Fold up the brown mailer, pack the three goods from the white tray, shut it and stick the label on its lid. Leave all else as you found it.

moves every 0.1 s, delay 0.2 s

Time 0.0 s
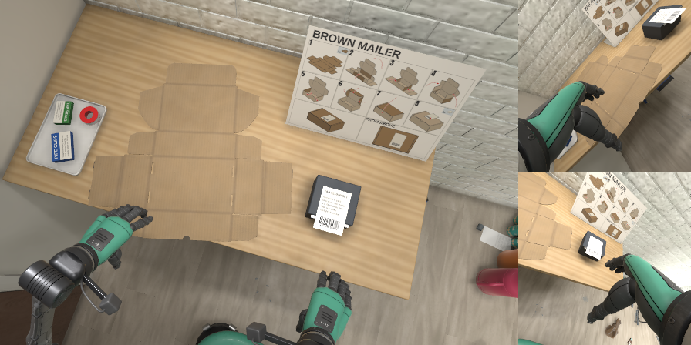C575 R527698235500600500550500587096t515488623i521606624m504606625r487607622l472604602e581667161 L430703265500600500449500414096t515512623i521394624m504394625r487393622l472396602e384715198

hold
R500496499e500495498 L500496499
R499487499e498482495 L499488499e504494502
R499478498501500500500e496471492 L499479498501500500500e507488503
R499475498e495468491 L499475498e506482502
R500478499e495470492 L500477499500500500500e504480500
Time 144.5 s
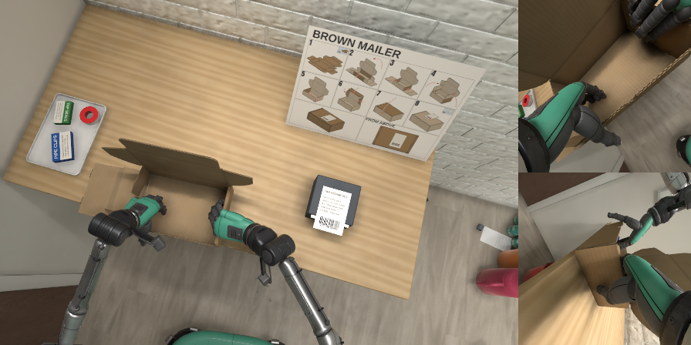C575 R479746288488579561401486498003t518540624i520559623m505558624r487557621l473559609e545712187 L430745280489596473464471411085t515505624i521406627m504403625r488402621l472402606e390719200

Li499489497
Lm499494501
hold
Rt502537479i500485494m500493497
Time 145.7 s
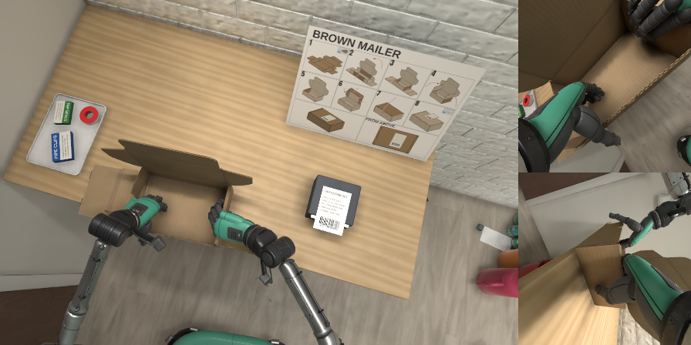C575 R479746288487575565401487496005t522539624i520560623m504557624r487556621l473559609e546714186 L430745280489596473464471411088t515505624i521398624m504404626r488402621l472402606e390719200

Rt496522491i501494499 L501507501m498489499
R504519495r500499500 Li501503500m498489499
Lm498489499
Lt500499500m499489499
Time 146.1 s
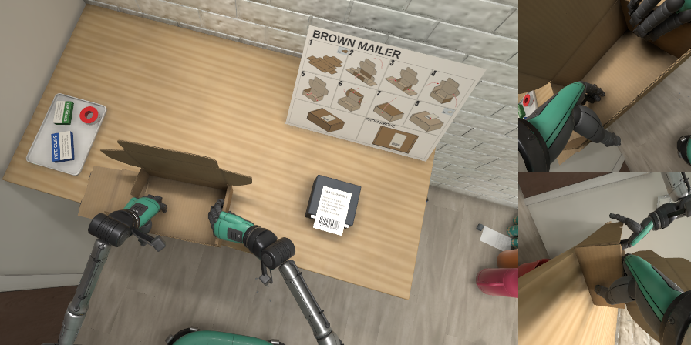C575 R479745288487574566401486495005t522539624i520560624m504557624r487557621l473560609e546714186 L430745280489596473464471411088t515505624i521400625m504403625r488402621l472402606e390719200

Li500502501
Lm499488499
Li499506500m500498500r500504500l500502501
Rt496521492r500499500l500499500 L501507503t500491502i499506501m500502501r500506500l501505502
L501508504t501472501i499514502m501508501
Lt502454497i499520501m500512500
Rr501500500 L502508503t502454494i499521500m500513500
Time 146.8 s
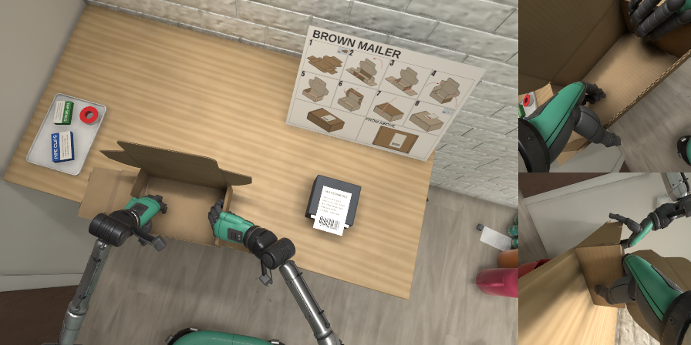C575 R479745288487574566401486495005t522538624i520560624m504558624r487557621l473559609e546714186 L430745280489596474464471411083t515503625i521406626m504404625r488406621l472405607e390719201

Lt502468492i500516497m500515498r500502500l500501501
Lt499513500i501498498m500508500r500514500l500510502
Lt499526501i501487500m500498501r500508500l499506501
Lt499533499i500481500m500489501r500499500l500498499
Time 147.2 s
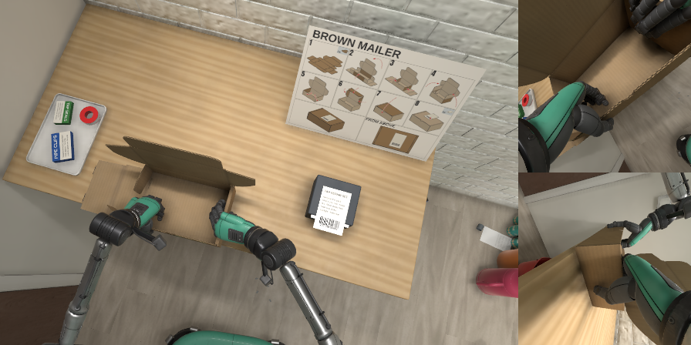C575 R479745288488573567401488495006t524537625i520560624m504556624r488556621l473559609e546714186 L430746280489595472465470411028t516469623i520430625m504421624r488409621l473407608e391719201

L501505503t499529497i500480500m500483500r500489500
Lt500517498i500478500m500482501
Lt500501501i500481499m500485500l499493498
R501502503500500500500 L501502503500500500500t500492502i500483498m500489500l499493498
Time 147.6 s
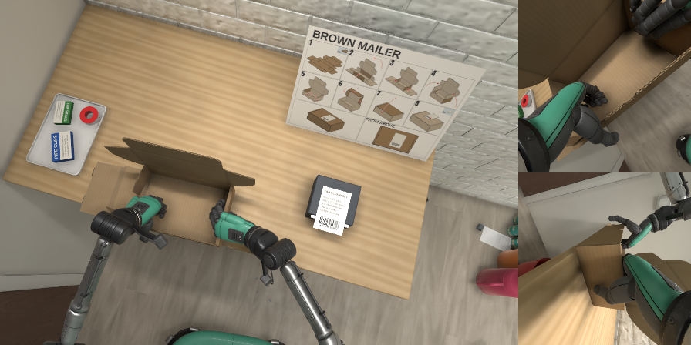C575 R479745288487573567401486495005t522538624i520559624m504557624r488557622l473559609e546714186 L430746280489595472465470411078t515507622i521416625m504412625r488409622l473413610e391719201

Lt500491502i500485498
Rr500498499 Lt500494501
Rt497519492m501496498r500496498 Lt500495501m500497501
Lt500496500i501497499m500499501
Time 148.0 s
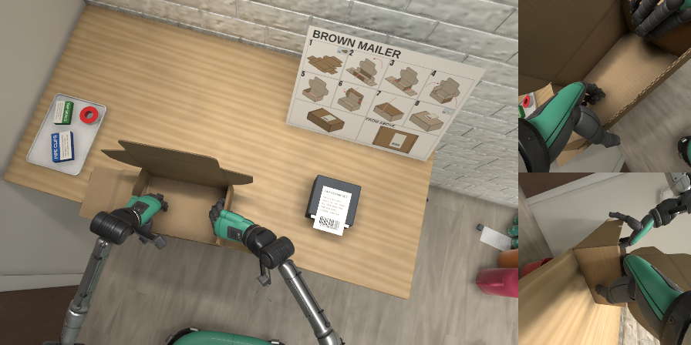C575 R480746289490576565401488499004t521540624i521560624m504559624r488558622l473560610e546713186 L431746281489596474464472411086t515502624i521401625m504402625r488407621l472406607e390719201

Rr500497499 Lt500496500i501500499m500500501
L501506500497500501500i500506501m499501501
L500510499495500501500i500508501m499502500
L500511499m500503500
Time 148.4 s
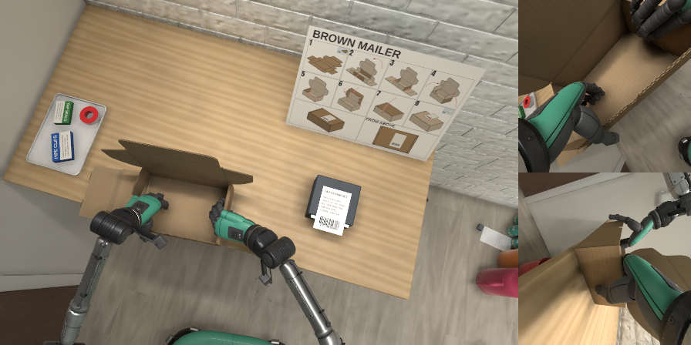C575 R480745289489575565401487498005t521539624i521560624m504558624r488557622l473559610e546713186 L431746281489596474464472411083t515499624i521399624m504402625r488407621l472406607e391719201

Li500505500m500503501
Li500505501m500504502
L499511498495500502500i500505501m500504502
Lm500505502
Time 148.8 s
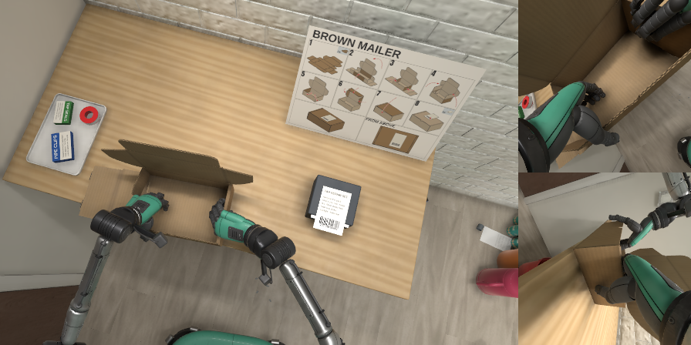C575 R480745289489575565401487498005t521539624i521560624m504558624r488557622l473559610e546713186 L431746281490596474464472411081t515500624i521405625m504403624r488407621l472406607e391719201

Lt500496501i499500500m500506502
R500504500502497502500
R500506499503496502500 Li500499500m500507502
R500509499504496503500 Lt501495501
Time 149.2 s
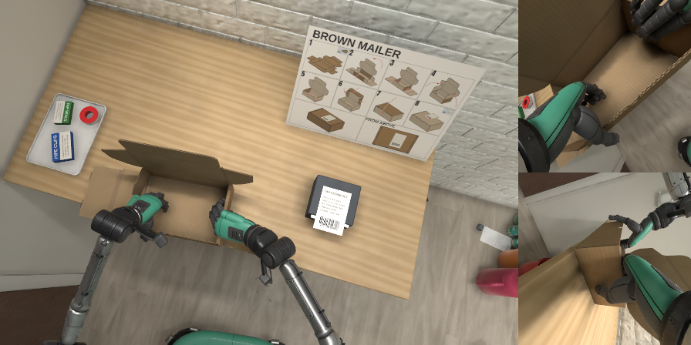C575 R480745289489575565401487498005t521539624i521560624m504558624r488557622l473559610e546714186 L431746282489596474464471411080t515501624i521408625m504404624r488407621l472406607e391719201

R501511499504496503500t498521491m500497499r500499499 Lt501495501m500506502
R501514498504495503500
R502516498504494502500 Lt500496501m500501501
R502518498505494502500 Lm501499500
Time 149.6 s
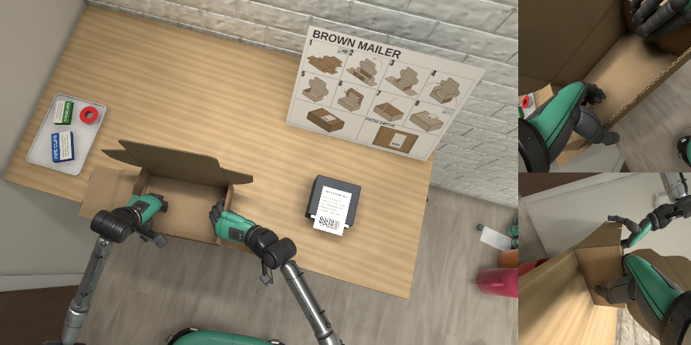C575 R479746289487573567401485497005t521538624i521559624m504558624r487557621l473559610e546714186 L431746281489596473464471411076t515499625i521407625m504411626r488407621l472406607e391718201

R502519498 Li500501501
R503519498504494502500 Lt500496500m500498500
Li500502501
Lt499497500m500498499
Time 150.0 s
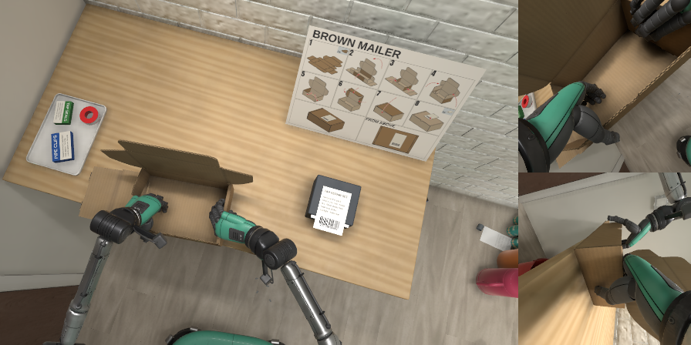C575 R479745289486572568401485495006t522537624i520559624m504557624r487557621l473559609e545715186 L430746281489596473464471411076t516499625i521406625m505410626r488407621l472406607e391718201

Li501502500m500497499
Li501502500
Lt499498500m500499500
Li501503500
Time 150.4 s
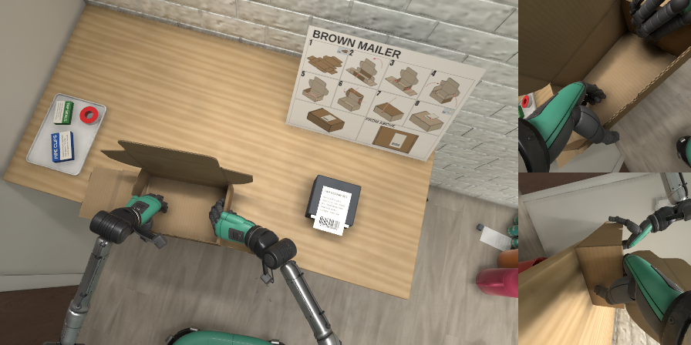C575 R479745289486571569401486494005t522537624i520559624m504557624r487557621l473559609e545715186 L431746281490596473464471411076t516498625i521406625m504407625r488407621l472406607e391719201

R503520497t495518493i500497499m500500499 Lt499499500
Rt494515495i500499500m500501500l500501500
Rt494513496i501500500
Rt494511497m500501501r500501500 Li501503501
Rt494510497i500499500 Lt498498500m499498500
R503520498t495509497i500499500
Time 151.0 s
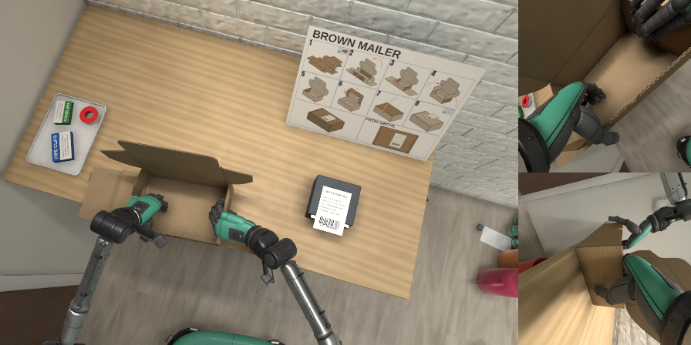C575 R479746289485572568401485495008t521537624i521561624m504558624r487557621l473560609e545715186 L431746281489596473464471411077t515499624i521407625m504408625r488407621l472406607e391719202

Ri500499500m500501500
Lt499498501
R503519498504495501500t496509498i500499500r500501500
Lm500498500
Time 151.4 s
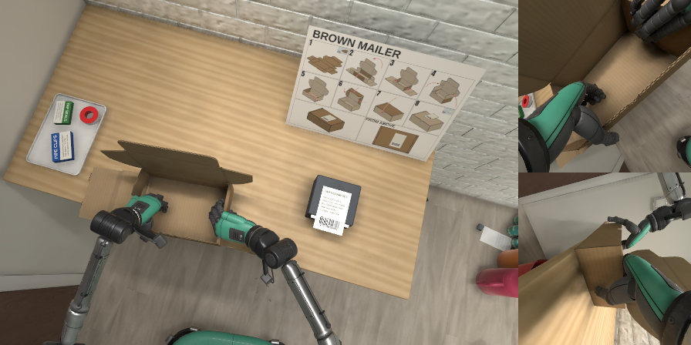C575 R479746289484572567402483495010t520536625i520563625m504559625r487558621l473560609e545715185 L431746281489596473465471411077t515499624i521407625m504408625r488407621l472406607e391719201

Rt496509498 Li501503501
hold
R504519499r500501500
Rt497509497 Lt500496500
hold
Rt499504499i500499500 Lt500496500
Rt500500501i500501500 Li500504501
Rt500499500m500501500l500501500
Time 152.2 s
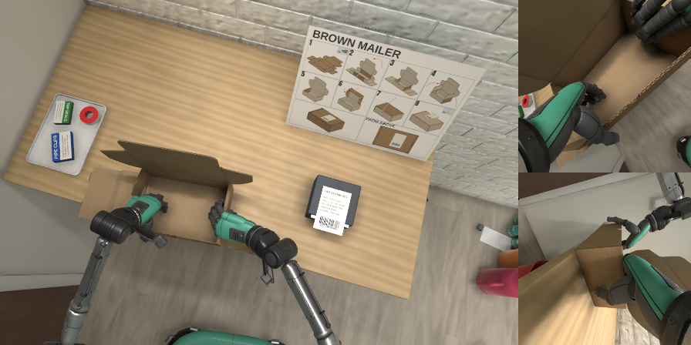C575 R479746288484573567402483495012t519535625i520564625m504560625r487559621l473560609e545715185 L431746281489596473465471411077t515499624i521407625m504407625r488407621l472406607e391719201

Rt500499500i500501500m500502500r500502500l500502500 L500511500t499497501
Rt500499499i500502500m500503500r500503500l500503500
Rt500498499i500503500m500504500r500504500l500504500 Lt499497501m500500501
Rt499489499i501509500m500509500r500509500l500509500
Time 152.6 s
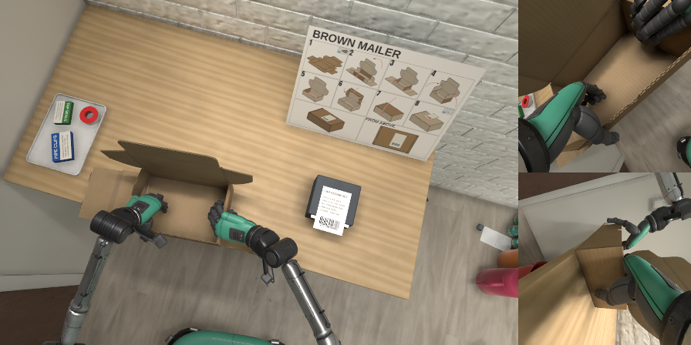C575 R478746288482573567402482494017t518532626i520567625m504561625r487561621l473562610e545715185 L431746281490596473464471411078t515499624i521408626m504406625r488407621l472406607e391719201

Rt498484499i501514500m500512501r500512501l500511500
Rt498489500i501514500m500509501l500510500 Li501503500
Rt498497500i501510500l500507500 Lm501501500
Rr500502500 Lt499495500
